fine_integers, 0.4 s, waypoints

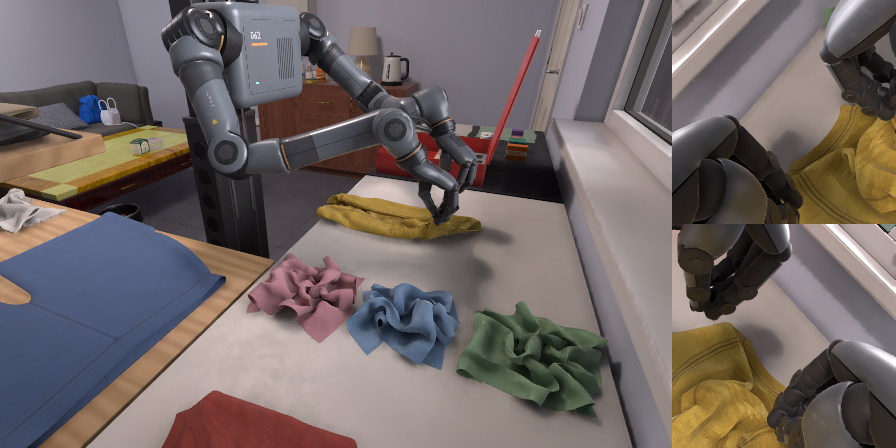R 645 -104 834, 1 0 -100, 91 41 0, 0, tips 16 52 118, 24 56 124, 6 58 124, -13 53 121. L 646 29 847, -4 -1 -100, -98 21 4, 0, tips 15 -42 123, 24 -52 125, 6 -51 125, -13 -51 121. Base. Camera 840 -844 1199, -46 75 -47, 85 52 0
64475,-10356,83430,17006,26358,38,0,1640,5246,11835,2435,5633,12393,560,5829,12429,-1308,5284,12128,64581,2927,84658,19572,-24106,-272,0,1543,-4174,12254,2392,-5217,12486,560,-5104,12469,-1296,-5148,12111,0,0,0

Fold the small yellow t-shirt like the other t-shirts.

66255,-10184,82142,17473,26140,-51,0,2141,7242,10632,2334,3864,11564,560,4733,11921,-1316,5275,12130,66015,3164,84026,19602,-23907,-442,548,1544,-3377,12253,2493,-6230,12598,560,-5921,12468,-1396,-5848,12111,0,0,-2
